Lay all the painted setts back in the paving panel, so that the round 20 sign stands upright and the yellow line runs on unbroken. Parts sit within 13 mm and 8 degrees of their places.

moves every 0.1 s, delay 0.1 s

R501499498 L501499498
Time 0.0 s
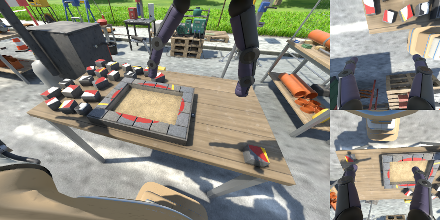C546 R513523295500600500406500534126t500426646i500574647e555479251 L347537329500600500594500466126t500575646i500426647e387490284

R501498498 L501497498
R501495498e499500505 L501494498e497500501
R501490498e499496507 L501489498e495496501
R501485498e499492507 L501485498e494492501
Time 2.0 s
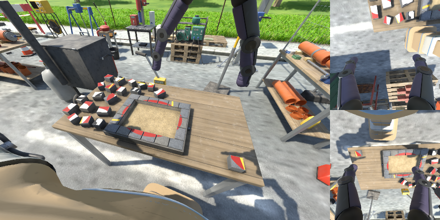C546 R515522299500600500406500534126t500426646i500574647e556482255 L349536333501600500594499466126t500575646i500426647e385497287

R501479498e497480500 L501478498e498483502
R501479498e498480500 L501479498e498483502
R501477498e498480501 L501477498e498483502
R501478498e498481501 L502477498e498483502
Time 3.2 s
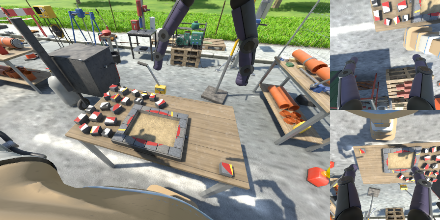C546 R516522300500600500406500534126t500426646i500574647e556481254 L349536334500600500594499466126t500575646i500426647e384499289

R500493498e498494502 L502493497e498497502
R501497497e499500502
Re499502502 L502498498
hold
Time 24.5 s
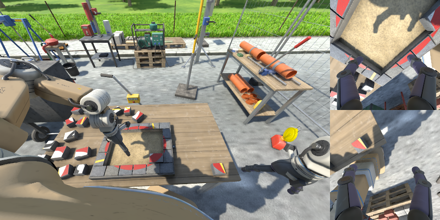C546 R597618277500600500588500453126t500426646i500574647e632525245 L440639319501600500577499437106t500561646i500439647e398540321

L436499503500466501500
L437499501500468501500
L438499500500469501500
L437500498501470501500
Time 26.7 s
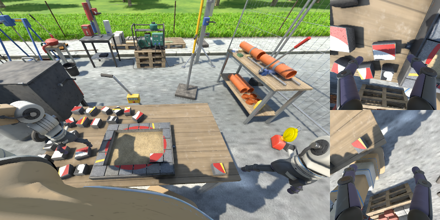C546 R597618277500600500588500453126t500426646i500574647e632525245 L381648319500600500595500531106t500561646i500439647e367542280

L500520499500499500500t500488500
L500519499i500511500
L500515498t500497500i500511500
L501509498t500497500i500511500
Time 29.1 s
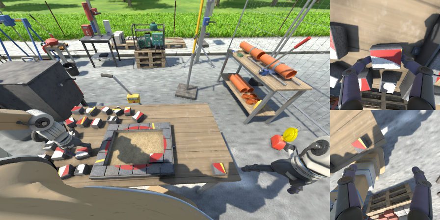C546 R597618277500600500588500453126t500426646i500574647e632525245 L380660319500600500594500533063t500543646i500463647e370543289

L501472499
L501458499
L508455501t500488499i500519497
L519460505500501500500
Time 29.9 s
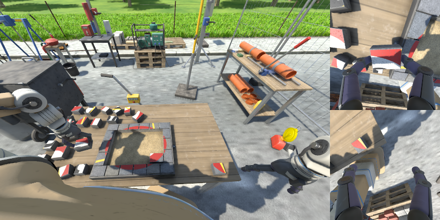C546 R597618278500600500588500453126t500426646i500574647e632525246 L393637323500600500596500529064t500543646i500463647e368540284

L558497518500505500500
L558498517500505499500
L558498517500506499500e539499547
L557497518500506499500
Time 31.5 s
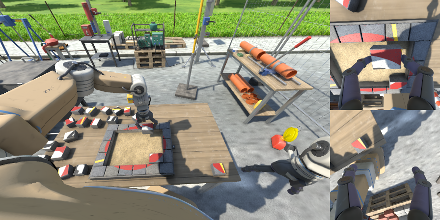C547 R596619277500600500588500453126t500426646i500574647e631525245 L473642351500600500600500505064t500543646i500463647e430546331

hold
hold
hold
L498498499
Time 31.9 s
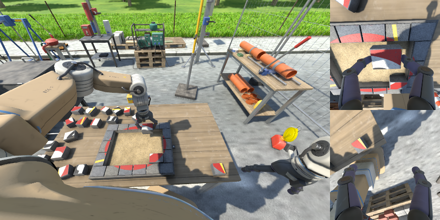C546 R597619277500600500588500453126t500426646i500574647e632525245 L473642351500600500600500505064t500543646i500463647e430546331

hold
hold
hold
L499502498500501500500
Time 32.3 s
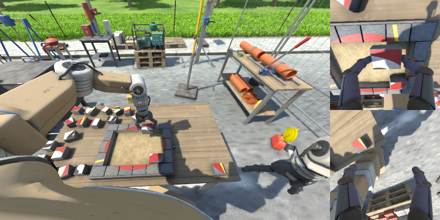C546 R597619277500600500588500453126t500426646i500574647e632525245 L473642351500600500600500505064t500543646i500463647e430546331

L498507496
L498513496
L499517497
L500517498
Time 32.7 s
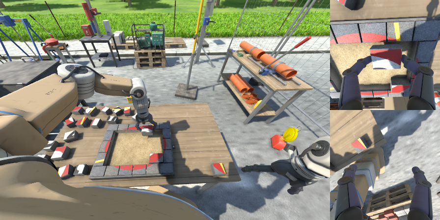C546 R597619277500600500588500453126t500426646i500574647e632525245 L473647350500600500600500505064t500543646i500463647e430549331

L499514499500500500500
L499511499
L500508499
L500505499
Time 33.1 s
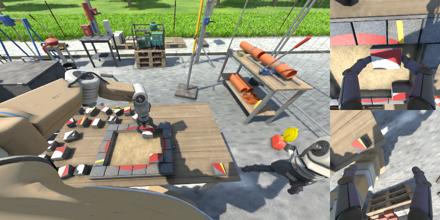C546 R597619277500600500588500453126t500426646i500574647e632525245 L473654350500600500600500505064t500543646i500463647e432553330

L499502499
L499500498
hold
hold
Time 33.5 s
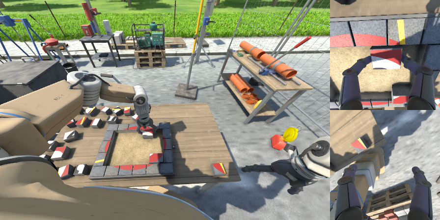C546 R597619277500600500588500453126t500426646i500574647e632525245 L473656350500600500600500505064t500544646i500463647e433555330

Lt500494500i500509499
L499496499t500499500i500500501
L499489499t500502500i500498500
L499481499t500504500i500496500
L494472498500497500500t500510500i500487499
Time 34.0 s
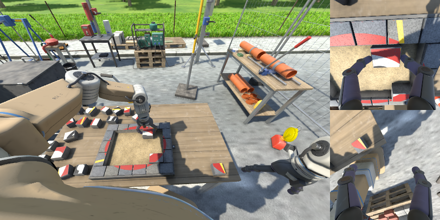C546 R597619277500600500588500453126t500426646i500574647e632525245 L472653350500600500600500504068t500545646i500461647e432554330

L487466496500493500500t500518500i500477499
L469469492500489500500t500512500i500481499e467481498
L452478487499485500500e453485492
L441489484499481500500e446492485
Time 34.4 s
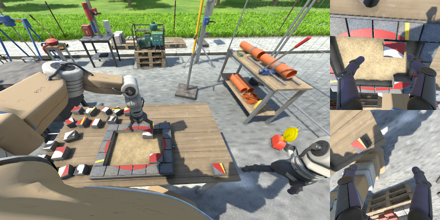C546 R596619277500600500588500453126t500426646i500574647e631525245 L463641348500600501599500517104t500561646i500441647e422546330

L437496484499479500500i500499500e445498478
L435498484499477500500e447498473
L437499483500475500500e451496469
L437500483500474500500
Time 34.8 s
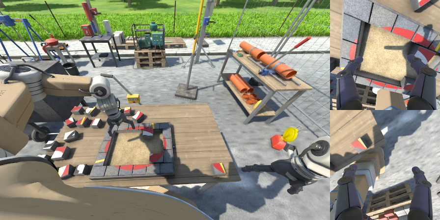C546 R597619277500600500588500453126t500426646i500574647e632525245 L436639341500600500588500548106t500561646i500439647e398544321

L437499484499474500500
L438498484499474501500
L438498483500473501500
L437499483500473501500
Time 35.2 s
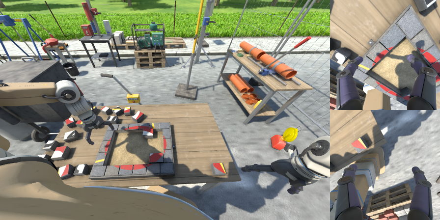C546 R597618277500600500588500453126t500426646i500574647e632525245 L409639334501600500562500578106t500561646i500439647e378542303

L437499483500474501500
L438498484500475501500
L436498484500475501500
L436500483500477501500
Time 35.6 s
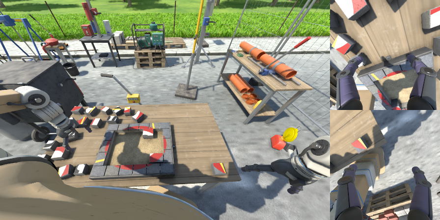C546 R597618277500600500588500453126t500426646i500574647e632525245 L382639327500600500527500596106t500561646i500439647e369540286

L438502483500479501500
L442507484500481501500
L448512486501483500500
L463514490501488501500
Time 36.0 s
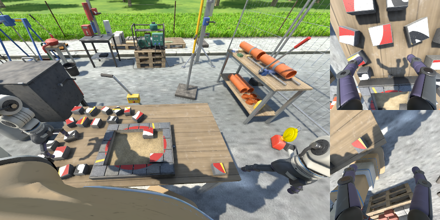C546 R597618277500600500588500453126t500426646i500574647e632525245 L356642321501600499497501600106t500561646i500439647e366539279

L478513494500493501500
L491508497
L498502498
hold
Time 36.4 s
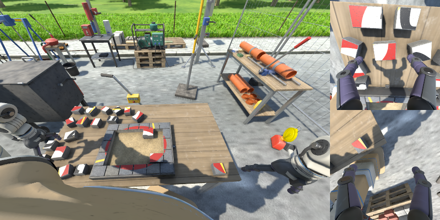C546 R597618277500600500588500453126t500426646i500574647e632525245 L347647319501600500487501599106t500561646i500439647e368540282

hold
hold
hold
L502498499
hold
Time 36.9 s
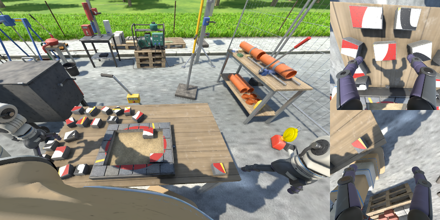C546 R597618277500600500588500453126t500426646i500574647e632525245 L347647319500600500487500599106t500561646i500439647e368540282

hold
hold
L501507499501499500500t500488500i500512500
L500515500501498501500
L500519500i500512500
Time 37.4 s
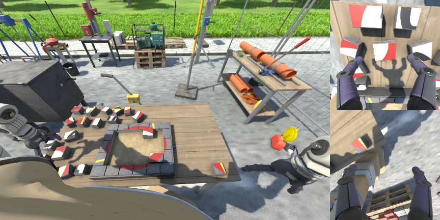C546 R597618277500600500588500453126t500426646i500574647e632525245 L347649319500600500487500599100t500558646i500441647e368541282

L501519499500499500500t500496500i500512500
L501514499t500497500i500511500
L500509499t500495500i500505500
Lt500493500i500504500
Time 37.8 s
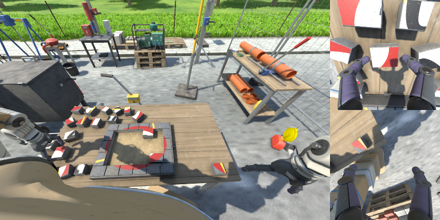C546 R597618277500600500588500453126t500426646i500574647e632525245 L347657319500600500485500599074t500548646i500457647e370544288

Lt500501500i500501500
Lt500497500i500513499
Lt500486498i500529494
Lt500472494i500544485
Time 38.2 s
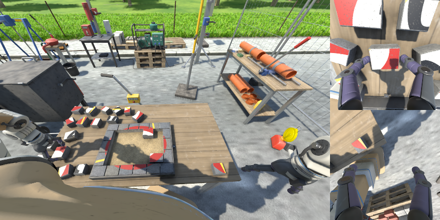C546 R597618277500600500588500453126t500426646i500574647e632525245 L347658319500600500485500599069t500545646i500459647e371545289

Li500540486
Lt500482497i500530492
Lt500490499i500520496
Lt500493499i500516497
Lt500494500i500514498
L501496499t500492500
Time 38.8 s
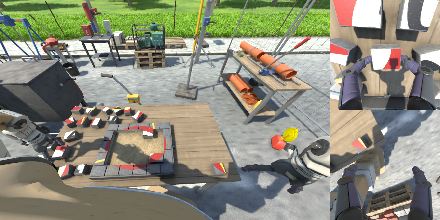C546 R597618277500600500588500453126t500426646i500574647e632525245 L347658319500600500485500599064t500544646i500463646e371545289

L501488499t500490499i500516497
L501476499t500487499i500518496
L502462498500501500500t500486499i500519496
L507454498500503500500t500481497i500525494
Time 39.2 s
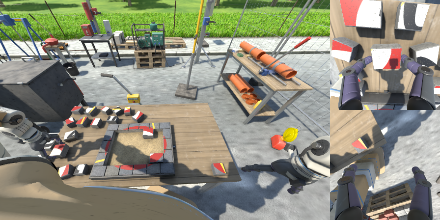C546 R597618277500600500588500453126t500426646i500574647e633525245 L348652319500600500485500599064t500544646i500464646e369543286

L524456499500507500500i500524494e492483475
L543466500500512500500t500483498i500523495e495487481
L556481501500516500500t500485498i500522495
L564491502500519499500t500487498i500520496
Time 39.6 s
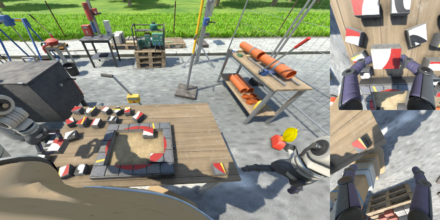C546 R597618277500600500588500453126t500426646i500574647e633525245 L360637320499600501499499600063t500543646i500463646e366536275

L566496501499521499500
L566498501499522499500t500487499i500519497
L567499501500523499500
L566498500500524499500
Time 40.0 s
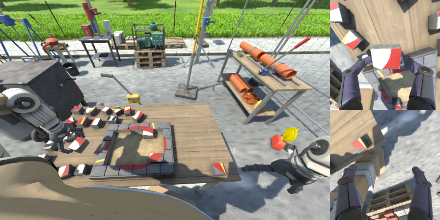C546 R597618277500600500588500453126t500426646i500574647e632525245 L388636321499600500531500595064t500543646i500463647e367537279

L566498500500525499500i500519496
L566498501500525499500
L565498501499525499500e532514550
L567497501499525499500
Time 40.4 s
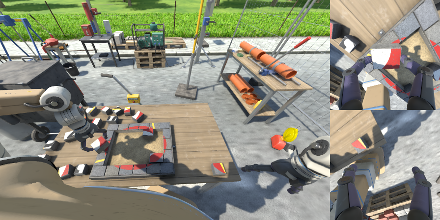C546 R597618277500600500588500453126t500426646i500574647e632525245 L417637322500600501563500577064t500543646i500463647e373542295

L566497501500524499500e548508551
L567497500500525499500e559499551
L566497500500524500500e565491547
L566497501500523500500e568494538
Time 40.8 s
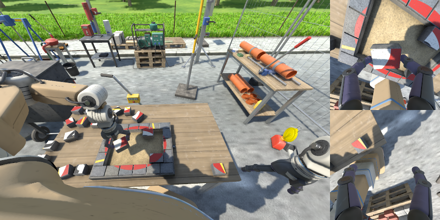C546 R597618277500600500588500453126t500426646i500574647e632525245 L445636323500600500587500549064t500543646i500463647e393546317

L566497500500522499500e570494528
L565498500500521499500e570493520
L562501501501518499500e565496512
L555504501501515499500
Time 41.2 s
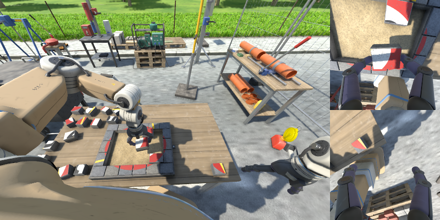C546 R597618277500600500588500453126t500426646i500574647e632525245 L473637324499600500598501519064t500543646i500463647e423542331

L541506500500510499500
L526507499500506499500
L511504499500503499500
hold
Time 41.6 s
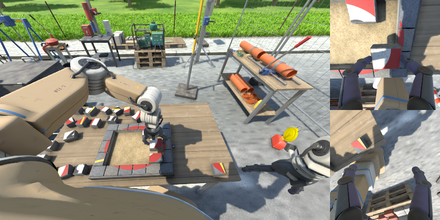C546 R596618277500600500588500453126t500426646i500574647e631524245 L488640324500600500600500505064t500543646i500463647e442544332

hold
L499497499
L499498499
L498502500
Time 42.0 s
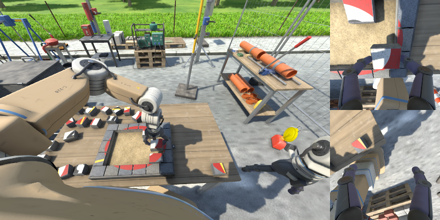C546 R597618277500600500588500453126t500426646i500574647e632524245 L489640324500600500600500505064t500543646i500463647e443545332

L497507501501499500500
L497512501
L498516501
L499515500
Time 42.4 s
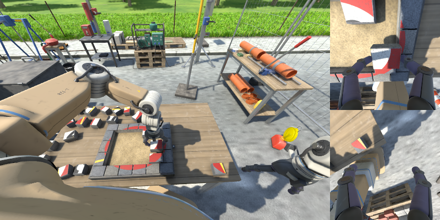C546 R596618277500600500588500453126t500426646i500574647e631524245 L488645325500600501600500506064t500543646i500463647e443547331

L499513499
L498511499
L499508499
L499505499
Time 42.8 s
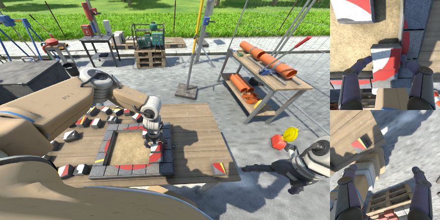C546 R596618277500600500588500453126t500426646i500574647e631524245 L488652325500600501600500505064t500543646i500463647e443552330

L499502499
L499500499
hold
hold
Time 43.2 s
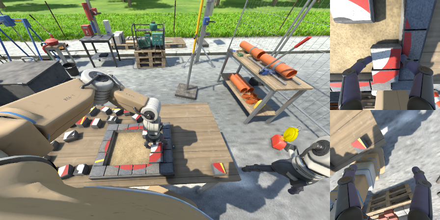C546 R596618277500600500588500453126t500426646i500574647e631524245 L488653325500600501600500506064t500543646i500463647e444554330

Lt500494499i500510498
L499496499t500499500i500500501
L499492499t500502500i500498500
L500485499500500501500t500504500i500496500
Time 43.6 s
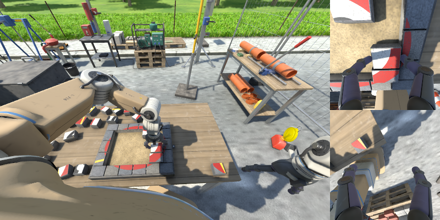C546 R596618277500600500588500453126t500426646i500574647e631524245 L488653325500600501600500505066t500544646i500461647e443553330

L500476499t500510500i500487499
L499469499t500511500i500485499
L498472500t500507500
L499479500t500502500
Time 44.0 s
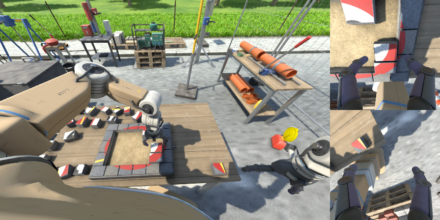C546 R596618277500600500588500453126t500426646i500574647e631525245 L488643325500600501600500506088t500554646i500449647e443548331

L499488499
hold
hold
hold
hold
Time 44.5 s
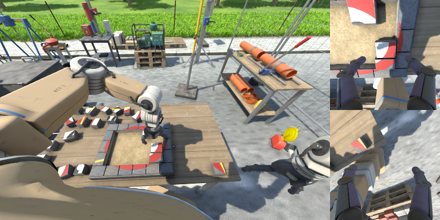C546 R596618277500600500588500453126t500426646i500574647e631525245 L488639325499600501600501506092t500555646i500446646e442544332

hold
L498500499
hold
L498499499
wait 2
B500500499
B500498492
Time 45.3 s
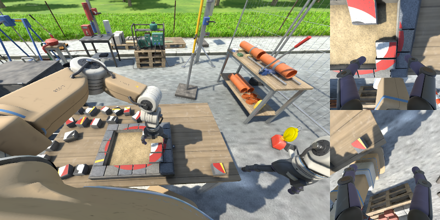C546 R596618277500600500588500453126t500426646i500574647e631524245 L488639325499600501600501506092t500555646i500446646e442544332

B500495480
B500492466
L501498498500500500500 B500490453
B500487442
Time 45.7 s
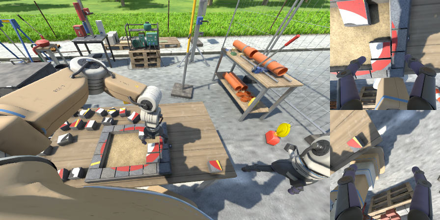C547 R597618277500600500588500453126t500426646i500574647e632524244 L488639325500600501600500506092t500555646i500446646e442544332

B500485434
B500484428
B500484427
L499499499 B500483427
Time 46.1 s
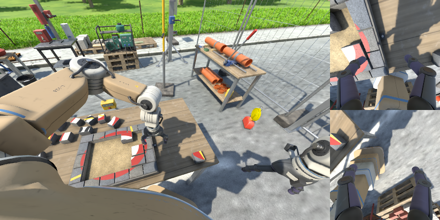C546 R596618277500600500588500453126t500426646i500574647e631524245 L488639325500600500600500506092t500555646i500446646e442544332

B500485433
B499486439
B499489450
B500491462
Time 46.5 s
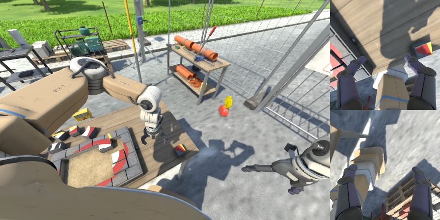C546 R596618277500600500588500453126t500426646i500574647e631524245 L488639325499600501600501506092t500555646i500446646e441544332

B500494476
B500498489
hold
hold
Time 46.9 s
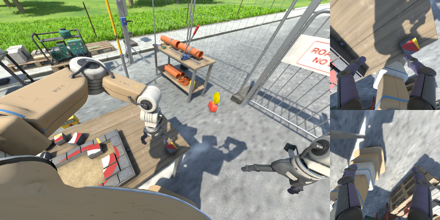C546 R596618277500600500588500453126t500426646i500574647e631524245 L487639325499600501600501506092t500555646i500446646e441544332

hold
hold
L506498499500505500500
L513498500500512500500
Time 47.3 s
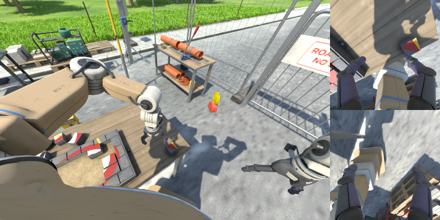C546 R597618277500600500588500453126t500426646i500574647e632525245 L488639325500600501600500506092t500555646i500446646e442544332

L520498501500522499500
L526498501500531499500
L529500501500538500500
L530503501500541500500
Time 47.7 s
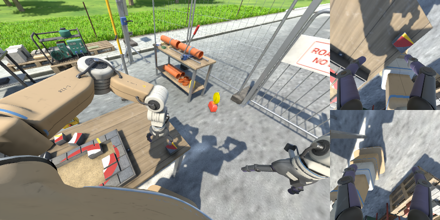C546 R597618277500600500588500453126t500426646i500574647e631524245 L496639325500600500597500475092t500555646i500446646e450543331

L527509500500540500500
L522514500501535499500
L515515500501526499500
L508512500500516499500
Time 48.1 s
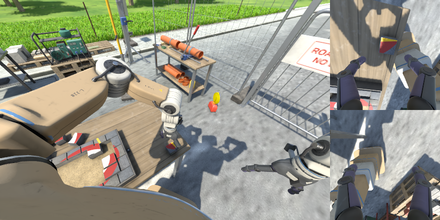C546 R596618277500600500588500453126t500426646i500574647e631524245 L508643326499600500568500426092t500555646i500446646e463544327

L503506500500508499500
hold
hold
L498508498t500491500i500507500
